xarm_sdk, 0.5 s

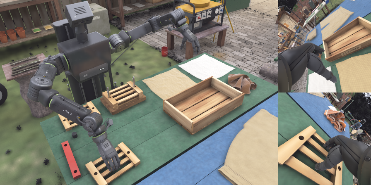R 694 -223 28, 0 -1 -100, 100 2 0, 61, tips 13 2 104, 17 76 105, 3 76 105, -11 77 102, -23 78 91. L 477 455 251, 0 -1 -100, -98 -21 0, 81, tips 13 10 103, 18 -89 104, 3 -90 105, -11 -90 102, -24 -88 86. Base. Camera 1284 -450 858, -66 44 -60, 59 80 -6
right.set_servo_cartesian([693.7, -222.5, 28.2, 180.0, 0.3, 91.1])
right.set_gripper_position(647)
right.move_thumb(12.7, 1.9, 104.4)
right.move_index(17.4, 76.0, 105.3)
right.move_middle(3.0, 75.9, 105.1)
right.move_ring(-10.6, 76.7, 101.9)
right.move_little(-23.4, 77.8, 90.8)
left.set_servo_cartesian([477.2, 454.9, 250.8, 179.9, -0.4, -78.0])
left.set_gripper_position(850)
left.move_thumb(12.7, 10.4, 103.3)
left.move_index(17.7, -89.1, 104.2)
left.move_middle(3.3, -89.6, 105.2)
left.move_ring(-10.5, -90.1, 102.1)
left.move_little(-23.7, -87.9, 85.7)
base.move(0.0, 0.0, 0.0)

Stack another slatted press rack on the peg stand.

right.set_servo_cartesian([694.0, -222.3, 20.3, 180.0, 0.3, 91.1])
right.move_thumb(12.7, 2.1, 104.4)
right.move_index(17.5, 76.1, 105.1)
right.move_middle(3.0, 75.6, 105.2)
right.move_ring(-10.6, 76.1, 101.9)
right.move_little(-23.4, 77.4, 91.4)
left.set_servo_cartesian([477.3, 454.8, 250.8, 179.9, -0.4, -78.0])
base.move(0.0, -0.1, 0.0)
